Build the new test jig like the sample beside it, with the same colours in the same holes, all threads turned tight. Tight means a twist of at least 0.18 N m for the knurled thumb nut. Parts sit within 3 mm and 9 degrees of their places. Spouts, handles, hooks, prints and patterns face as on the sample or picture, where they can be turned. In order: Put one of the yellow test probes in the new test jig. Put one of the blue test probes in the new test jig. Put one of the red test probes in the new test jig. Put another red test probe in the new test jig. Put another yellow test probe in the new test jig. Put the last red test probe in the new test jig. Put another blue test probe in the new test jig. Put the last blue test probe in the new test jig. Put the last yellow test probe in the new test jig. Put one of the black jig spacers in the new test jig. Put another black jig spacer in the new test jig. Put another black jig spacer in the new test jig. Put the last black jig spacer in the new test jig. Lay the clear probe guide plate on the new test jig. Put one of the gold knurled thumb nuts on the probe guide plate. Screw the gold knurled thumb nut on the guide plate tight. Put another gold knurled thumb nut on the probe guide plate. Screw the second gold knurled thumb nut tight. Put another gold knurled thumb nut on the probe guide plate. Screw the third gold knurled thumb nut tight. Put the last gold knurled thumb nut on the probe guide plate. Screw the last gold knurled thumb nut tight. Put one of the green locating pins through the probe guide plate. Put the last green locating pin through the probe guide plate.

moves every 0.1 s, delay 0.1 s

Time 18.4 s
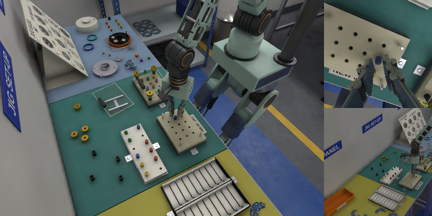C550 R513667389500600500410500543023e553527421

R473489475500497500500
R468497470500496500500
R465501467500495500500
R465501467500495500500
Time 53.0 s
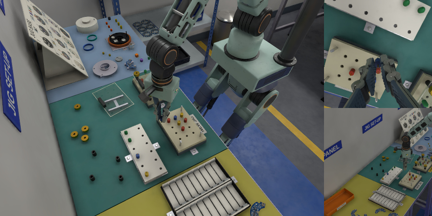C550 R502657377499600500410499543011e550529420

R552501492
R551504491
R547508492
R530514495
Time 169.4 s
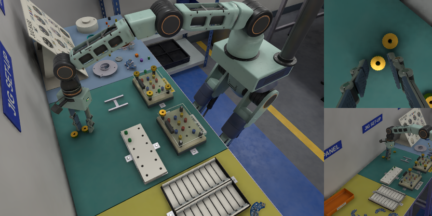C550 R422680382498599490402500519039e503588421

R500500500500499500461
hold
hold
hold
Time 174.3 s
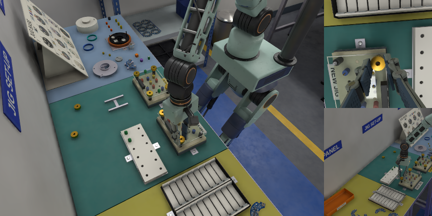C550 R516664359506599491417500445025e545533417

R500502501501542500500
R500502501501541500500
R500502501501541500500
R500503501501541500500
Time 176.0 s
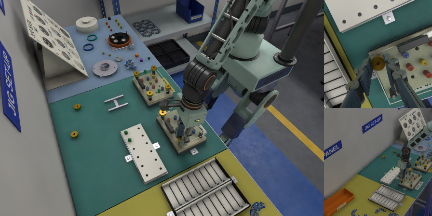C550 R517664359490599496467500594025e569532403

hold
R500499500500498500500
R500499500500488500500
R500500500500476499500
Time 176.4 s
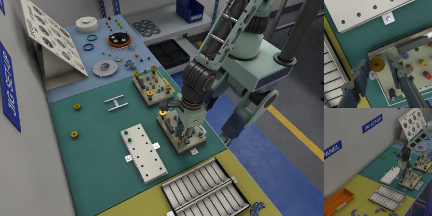C550 R517665359490599497466500594036e568532403

R500500500500462499500
R500500499501451499500
R500500499501446499500
R500500499501446499500
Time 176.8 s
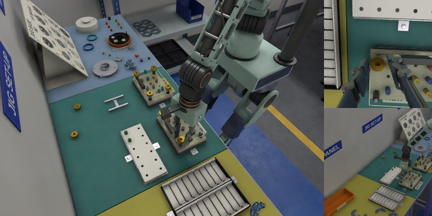C550 R517665359494600493423500564036e561531408

R500499500501446499500
R500500500501446500500e483503508
R500500500501446500500
R501500500501445500500
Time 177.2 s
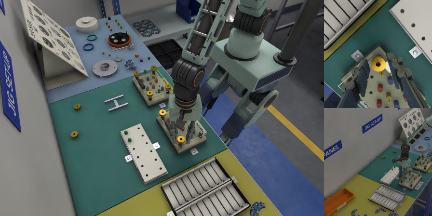C550 R517665359501600493401500489036e552531412

R500500500501445501500
R500500500500446501500
R500500500500446501500
R499500500500446501500
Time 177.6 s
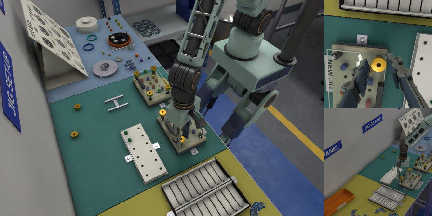C550 R517665359504600497441500420036e545533415

R499500500500447502500
R500500500500446502500
R500500500499446502500e491503506
R500500500499446501500
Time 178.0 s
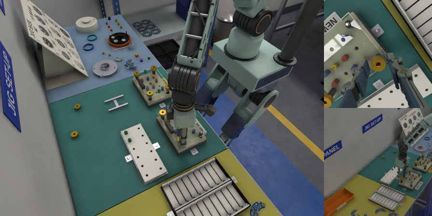C550 R517665359502600500517500401036e540535418

R500500500499447501500
R499500500499448501500
R500500500499458501500e485506512
R500500499499470500463e483508513
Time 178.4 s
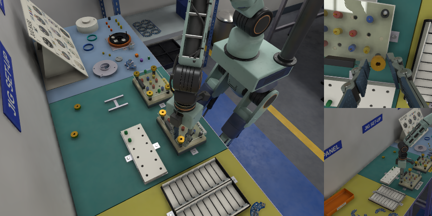C550 R516665359500600501582500443036e535537422

R500500500499485500500
R500500500500495500500
R500500500
hold
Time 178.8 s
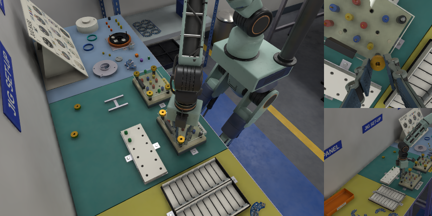C550 R516665359500600500595500469026e530539425

hold
hold
hold
R500500500500523500500e497502502
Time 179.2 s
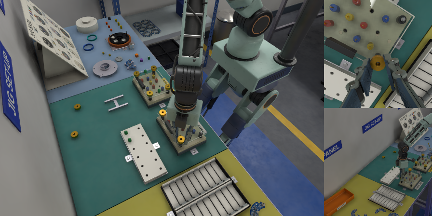C550 R516665359500600500595500469025e530539425

R499500500500545500500
R499500500500554500500
R499500500500554500500
R499500500500554500500
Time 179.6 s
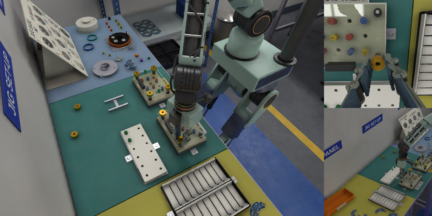C550 R516665359500600500558500419025e532538424

R499500500501554500500
R499500500501554500500
R499500500500554500500
R499500500501555500500
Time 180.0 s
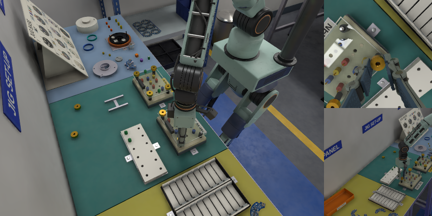C550 R516665359500600500482500402025e539535420

R499500500501554499500
R499500500500555499500
R499500500501554500500
R499500500501554500500
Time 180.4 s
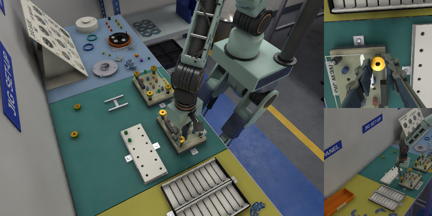C550 R516665359500600499416499446025e545534416

R499500500501554499500
R499500500500554499500
R499500500500554500500
R500499500500554500500
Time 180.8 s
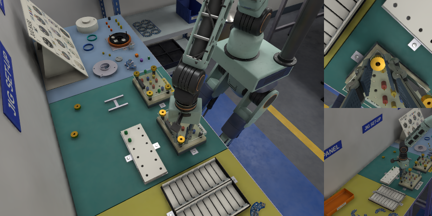C550 R517665359500600500403500523025e551533411

R500499500500554499500
R500499500500554499500
R500499500500554500500
R500499500500554500500
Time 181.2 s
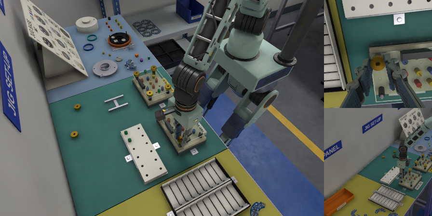C550 R517665359500600500449500586025e556533407

R500499500500554500500
R500499500500554500500
R500499500500555500500
R500499500500554500500
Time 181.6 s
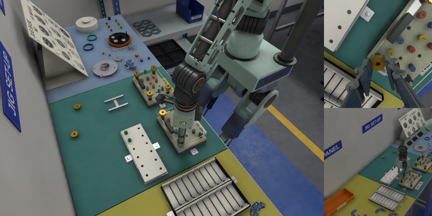C550 R517665359500600500529500596025e562534403

R499499500501553500500
R499499500501553500500
R499499500500554500500
R499499500501554500500
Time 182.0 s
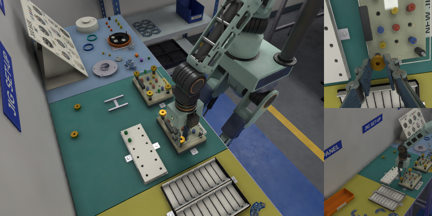C550 R517665358500600500589500546025e568535399

R499499500501554500500
R499499501500554500500e518509485
R499499501500554500500
R499499501501554500500
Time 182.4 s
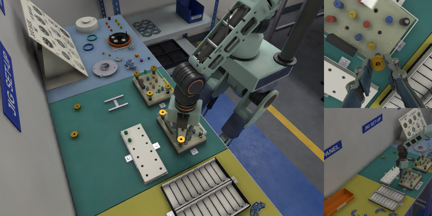C550 R517665358500600500595500467025e575538393

R499499501500551500500
R499499501500532500500
R499499501500511500500
hold
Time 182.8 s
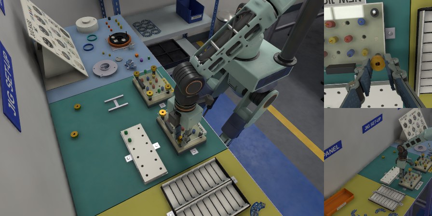C550 R517665358500600500561500421025e580542388

hold
R499499500500500500511
hold
R500500501
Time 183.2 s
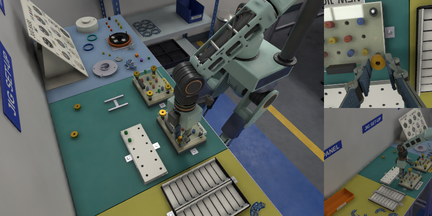C550 R516664358500600499560500420032e580542388

hold
R501501500500487500500
R501500500500466500500
R501500500500451500500e490493509
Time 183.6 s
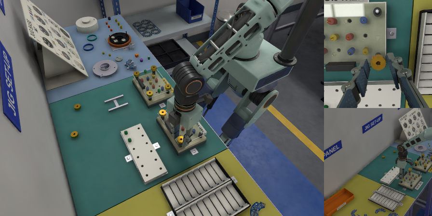C550 R517664358500600500571500429036e580542389

R500500500500446500500
R500501500500445500500
R500500500500446500500
R501500500500446500500
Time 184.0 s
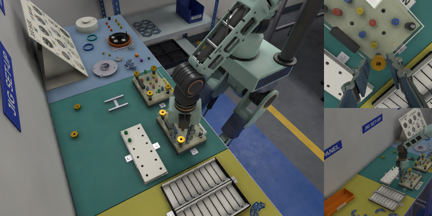C550 R516665358500600500600500501036e574538393

R500499499500446500500
R500500500500446499500
R500500500500446499500
R500500500499446500500
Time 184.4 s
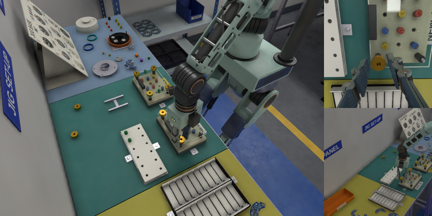C550 R517665358500600500567500574036e568535398

R500500500499447500500
R500500501500446500500
R500500500500445500500
R500499500500446500500
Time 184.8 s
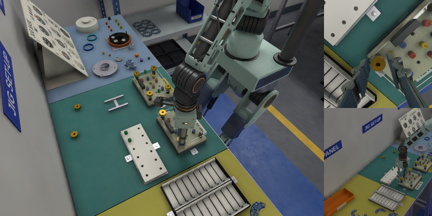C550 R516665359500600500493500600036e562534403

R500499500500447500500
R500500500500446499500
R500501500500446499500
R500500500500446500500
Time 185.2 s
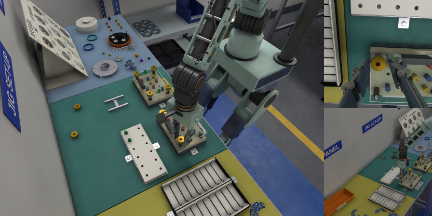C550 R516665359500600500423500564036e556533407

R500500500500446500500
R500500500500446500500e490501508
R500500500500446500500
R501500500499445500500
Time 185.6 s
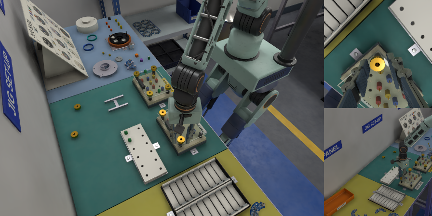C550 R516665359500600500401500489036e550533411

R500500500499446500500
R499500500500447500500
R500500500500446500500
R500500500500446500500
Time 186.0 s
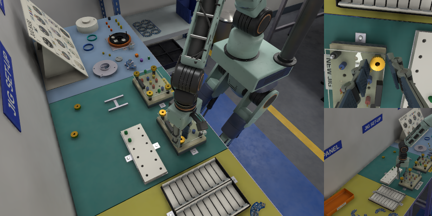C550 R516665359500600500439500420036e544534416

R500500501500445500500
R500500500500446500500
R500500500499446500500
R500500500499446500500
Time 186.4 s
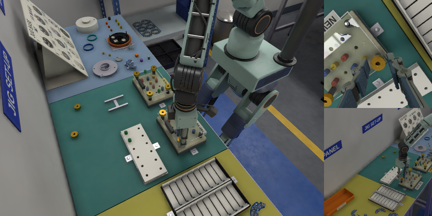C550 R516665359500600500517500401036e538536420

R500500500500447500500e487505509
R500500500500446500500
R500500500500446500500
R500500500500458500464e484509511
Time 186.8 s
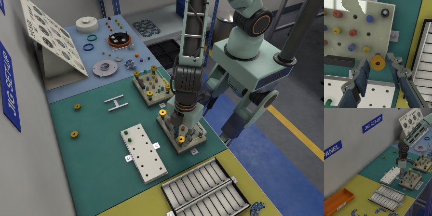C550 R516665359500600500583500444036e532538424

R500500499499480500500
hold
R500500500500500500500
hold
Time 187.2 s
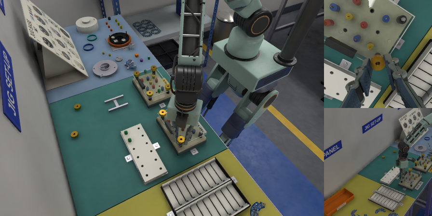C550 R516665359500600500595500469026e528541427

hold
hold
hold
R500500500500523500500
R499500500500545500500
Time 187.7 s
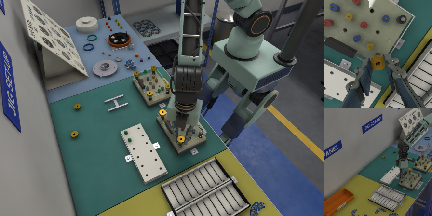C550 R516665359500600500594500466025e528541427

R499500500501553500500
R499500500501554499500
R499500500500554499500
R499500500500554500500
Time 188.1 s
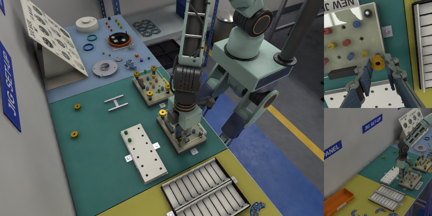C550 R516665359500600500541500409025e534538423

R499500500500554500500
R499500500500555500500
R499500500501554500500
R500500500501554500500
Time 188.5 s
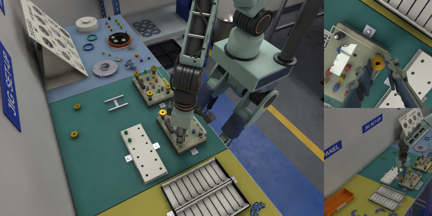C550 R516665359500600500462500407025e540535419

R500500500501554500500
R499500500501554500500
R499500500501554500500
R499500500501554500500
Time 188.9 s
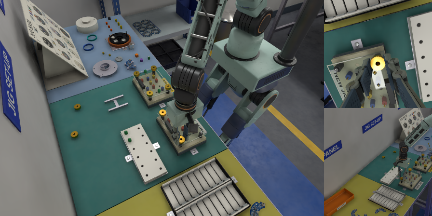C550 R516665359500600499407499463025e546533415

R500500500501554499500
R500500500501555499500
R500500500500555499500
R500500500500554499500
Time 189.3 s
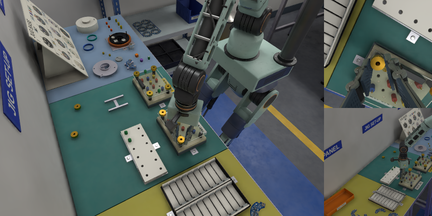C550 R517665359500600500409500542025e552533410

R499500499500554499500
R499500499500555500500
R499500499500555500500
R499500500500554500500
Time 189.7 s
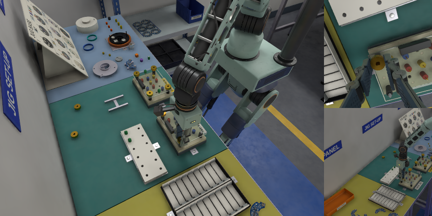C550 R517665359500600500469500595025e558533406

R499500500500553500500
R499500499500553500500
R499500499500555500500
R499500499500554500500
